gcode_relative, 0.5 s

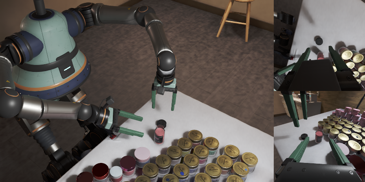R 540 3 92, 70 60 -39, 65 -76 1, 72. L 558 134 114, 0 1 -100, 87 49 0, 66. Camera 1025 -619 951, -48 59 -65, 78 63 0

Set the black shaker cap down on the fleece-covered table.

M2
